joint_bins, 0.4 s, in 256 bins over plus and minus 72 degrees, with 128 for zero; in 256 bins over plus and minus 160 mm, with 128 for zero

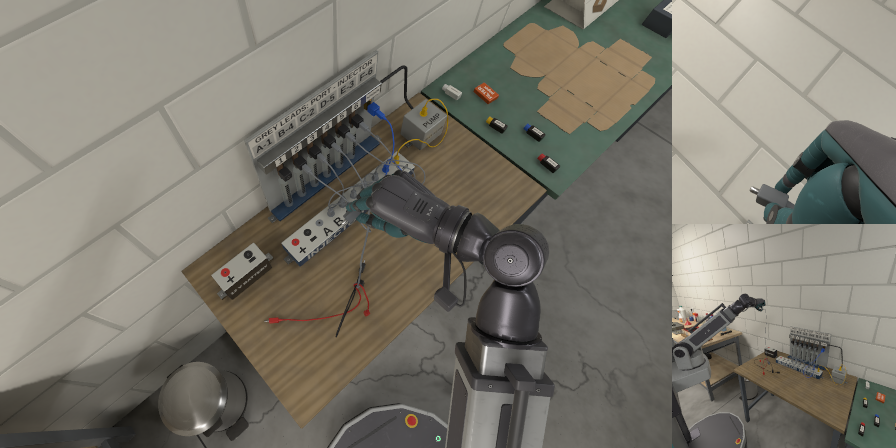R joints 34 125 22 61 -77 -48, 568 -121 1398, 55 28 -78, 69 37 62, 0, tips 16 39 122, 16 63 122, 7 32 70, -8 28 64, -17 31 56. Torso joints 696. Base. Camera 339 40 1949, 38 -20 -90, -50 -87 -2

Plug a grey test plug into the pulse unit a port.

128 132 141 127 126 132 0 128 128 128 128 128 128 128 128 128 128 128 128 128 128 128 128 128 128 128
